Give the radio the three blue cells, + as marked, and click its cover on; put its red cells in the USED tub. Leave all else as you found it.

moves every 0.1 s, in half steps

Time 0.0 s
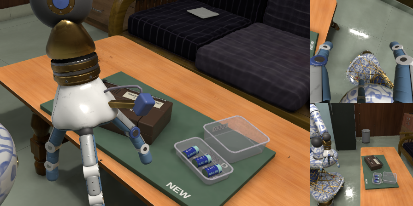C532 R489603365522595480421506439142t500418647i571541647m429541647e415489383

hold
B504501500
B513505500
B524510500
B533514500
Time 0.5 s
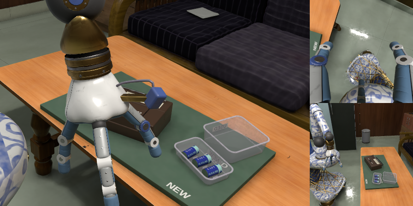C532 R493603369522595480421506439142t500418647i571541647m429541647e419489388

B538516500
B538516500
B534514500
B525510500
B514505500
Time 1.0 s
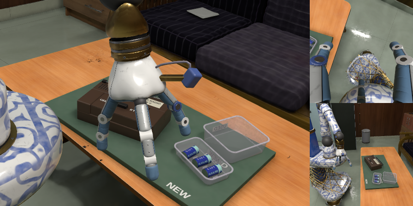C532 R506603386522595480421505439142t500418647i571541647m429541647e431489403

hold
hold
hold
hold
hold
R511500518499486502500t500505500i495497500m505497500
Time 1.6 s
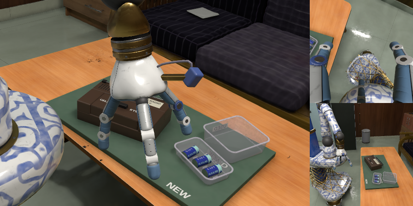C532 R506603386522595480421506439142t500418647i571541647m429541647e432489404

R525500540497468505500t500511500i491495500m509495500
R538502564496450509500t500511500i490494500m510494500
R547504584494436513500t500509499i491495499m509495499
R547506602493424514500t500507500i491495500m509495500
R541508612492418512500t500505500i490494500m510495500
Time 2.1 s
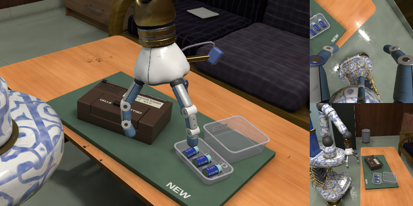C532 R517604405521597487460496409116t500433647i557533647m443533647e443489399

R532510616492416512500t500506500i490494500m510494500
R524512619492416512500t500507500i490494500m510494500
R513516619492416512500t500508500i490494500m510494500e579526493
R503518616492414512500t500508500i490494500m510494500e580530495
R496520613492414512500t500508500i490494500m510494500
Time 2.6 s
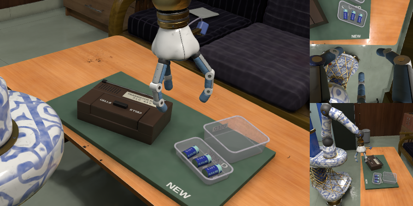C532 R522607437517598494539488409085t500444647i542524647m458524647e464496397

R490522612493416510500t500508500i489494500m510494500
R482526609493416510500t500509500i489494500m511494500
R475528605493416510500t500511500i489494500m511494500e571548529
R469530600495416511500t500512500i489494500m511494500e566552533
R464532596495416511500t500512500i494496500m506496500e560554541
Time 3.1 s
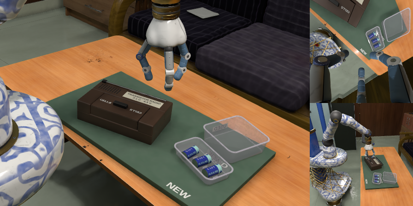C532 R516615467510600498594490466051t500459647i526515647m474515647e484508405

R459534591494414508500t500512500i495497500m505497500e553556547
R456536585494416508500t500513500i496498500m504498500e547558551
R452540579496416509500t500503499i495497498m505497498
R451544576496414509500t500511495i483490492m517490492
R450544569496414509500t500504500i499500500m500499500
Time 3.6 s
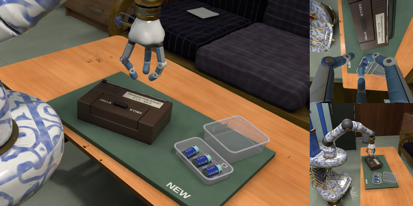C532 R505624488503600497592498538031t500473646i519511646m481511646e496524420

R448548564498416510500t500508498i493496497m507496497e523566555
R452554555498422508500t500496502i508505503m492505503e520568551
R459560545499434506500t500498501e513562548
R475556526500458504500t500498502i507504503m494504503
R490546511501482503500
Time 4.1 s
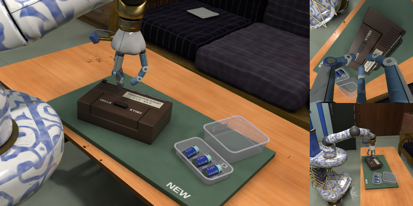C532 R492640503498600495543506590029t500476646i519511646m481511646e501541434

R498526504
hold
R501500498
hold
R500502500
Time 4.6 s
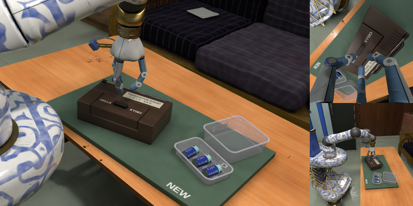C532 R492644504497600495542505591030t500477647i520512647m480512647e501543435

R496520498
R493540497501502498500
R495548497
R496548498e507532510
R498538499
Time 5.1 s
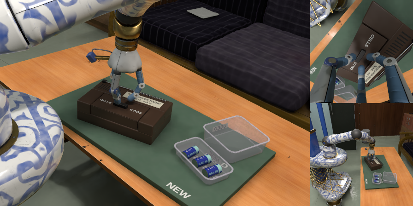C532 R491654503498600495542505590030t500477647i520512647m480512647e502548437

R500526500
R500512500
hold
hold
R501502498t500506500i496498500m505498500
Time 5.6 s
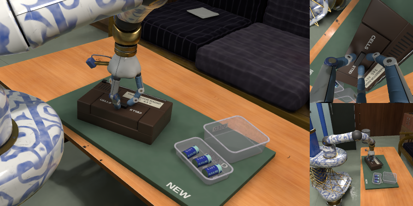C532 R491657503498600496543504590029t500477647i520511646m480511646e502550438

R501500498t500511500i491495500m510495500
R499502497t500511500i490495500m510494500
R498506499t500503498i497499498m503498498
R500510500t500509493i490494492m510493492
R500512500t500516489i483489487m518488486
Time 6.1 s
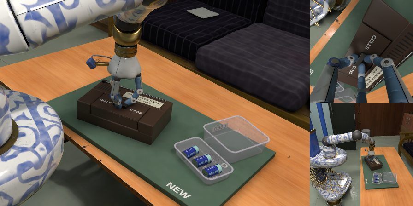C532 R491657503498600496543504590016t500483646i513508645m487508645e502550438

R500510500t500518490i484488488m518488487
Ri488488492m513488491
R499508502i491488493m509488493
Ri491487493m508487493
R500502500
R500496500
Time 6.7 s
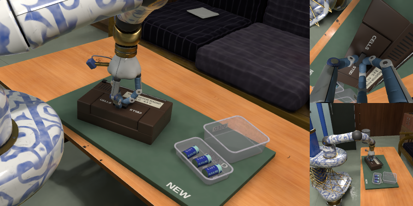C532 R491657503498600495542505590009t500484645i507508643m493508642e502550438

R500488500i492486493m507486493
R500482500t500519490i493486492
R500480500t500518491
R500482500i487490490m513489490
R498476499
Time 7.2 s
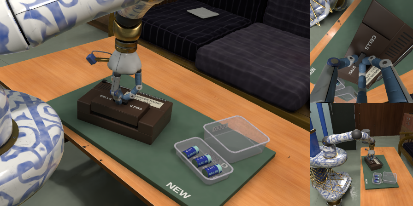C532 R491653503498600496543505590009t500483645i507507643m493507643e502548437

R498468499
R500464500
R500468500
R500482500e501496494
hold
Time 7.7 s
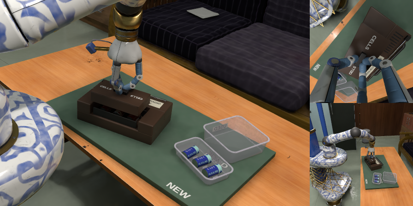C532 R491646503498600496543505590008t500484645i506508642m494508643e501543435

hold
R500498500
Ri489488491
hold
R489496506506492496500
R470488517519474493500
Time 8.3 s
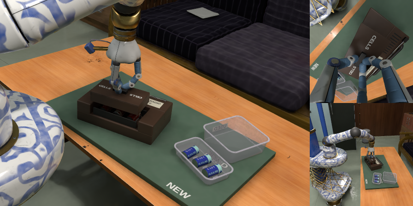C532 R489645504500600499538501593008t500484645i507508642m494508643e501543435

R449478529530454488500
R433472539536440479500e482458496
R418472548532430475500e474464514
R411474553522424473500e463474536
R411482558503422475500e460494557
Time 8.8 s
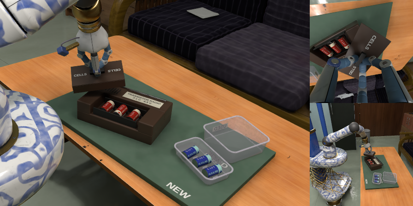C532 R469638518511595528474475593008t500484645i507508642m494508643e494533438

R413492559482424483500m512487490e459522578
R420510558465430490500e458552591
R426530554454434499500e453586601
R441552541459448503500
R466568521474470503500
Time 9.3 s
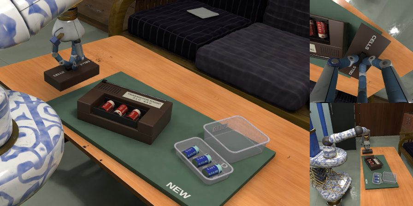C532 R450646530505600501425503566008t500484645i507508642m494508643e482549462

R485570508488486501500
R496570505
R500562500
R501552498e501536507
R500540500
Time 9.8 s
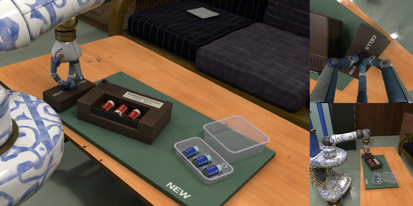C532 R449662531505600498423505563008t500484645i507508642m494508643e479562468

R500530500
R500516500
R500506500
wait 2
R500500500t500509496i495493496m506493495
Rt500500499i499500500m501500500
R500498500t500499500i501500500m499500500
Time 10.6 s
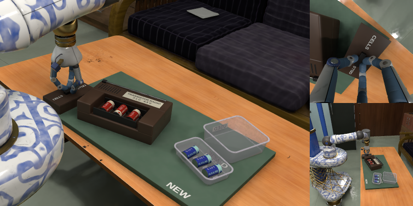C532 R449666531505600498423505563010t500482645i507508643m493509643e478564468

Rt500499500i501501500m499501500
Rt500499500i502501500m498501500
R500494500t500498500i503501500m498501500
R500478500t500492500i511504502m488504502
R503458499t500492501i512504503m488504503
R511436492505498498500t500495501i510503503m489503503
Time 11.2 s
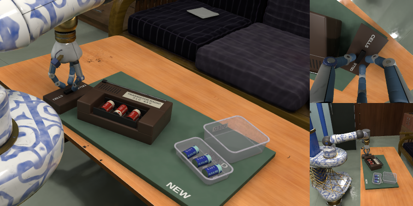C532 R449663531505600498423505563023t500476646i514511644m486511644e479561467

R520422485515496496500i506502502m494502502e533434458
R540426470528492493500i504501501m496501501
R561442454537488491500
R577460439539486492500e559422393
R586478434531484495500m499500500e559448388
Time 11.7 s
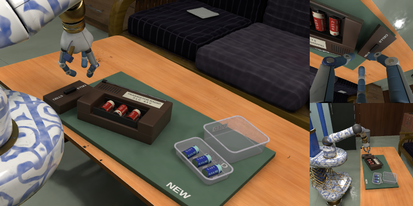C532 R462644522511596526418494556037t500473647i523514646m477514647e491539447

R589496433507482503500
R591508437483482512500
R590522445468484521500e549542443
R577532452460486523500e545572470
R550536468468488521500
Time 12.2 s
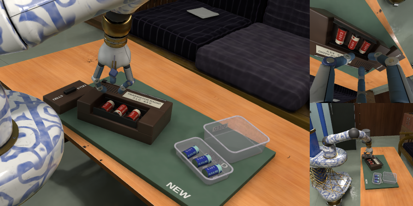C532 R486647505495599514411489545038t500473647i523514646m477514647e504544428

R526534483482492511500
R511522492
hold
hold
hold
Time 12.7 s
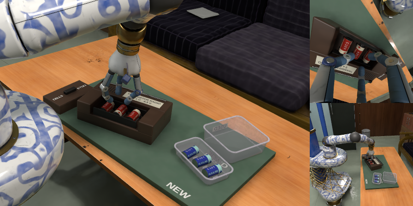C532 R489652503489599506410488542038t500473647i523514646m477514647e506550429

R499516502
R501532503497500501500
R501536503
R500534500
R498528499
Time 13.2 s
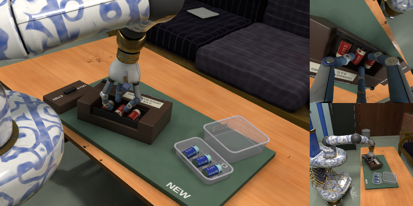C532 R489660503488599504410488542038t500473647i523514646m477514647e506555431

R500520500
R501512498
hold
Ri502500501m497499501
R500506500i503499501m496499501
Ri500498501m499498501
Ri498497501m501497501
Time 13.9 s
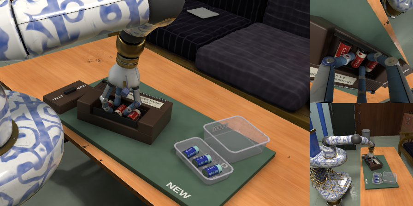C532 R489662503489599505410488542035t500473647i521514646m480514646e507556432

R500508500i497497501m502497501
Ri497497500m502496501
R498504499i496496500m502497501
R500504500i496496500m503496500
R500504500i500499500m504496500
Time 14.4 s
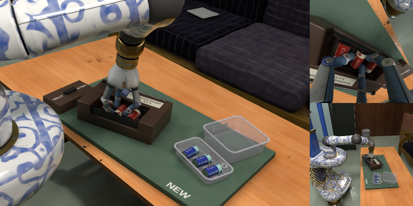C532 R489663503489599505410488542029t500472647i517511647m484511647e506557432

R500504500m505496500
R500506500m505495499
Rm506495499
Rm505494499
Rm504494500
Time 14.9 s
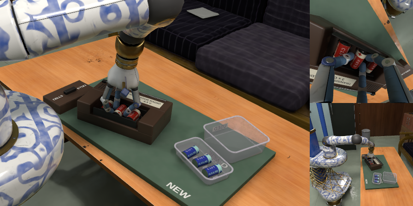C532 R488663503489599505410488542025t500472647i517511647m491509647e506557433

Rm504494500
Rm505493499
Rt500505499i495496498m506492496
Rt500515494i483489490m517486486
R501502498t500525489i473484482m527480476
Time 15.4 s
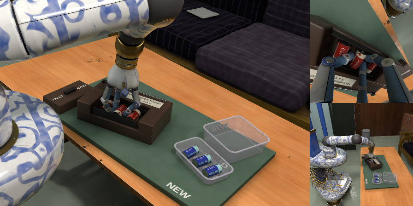C532 R488663503489599504410488542018t500472647i511508644m495509647e506557433

Rt500527486i475484480m527478473
Rt500527487i478485483m525479475
Ri479485483
hold
R501498498
R501490498
R503476499e502490490
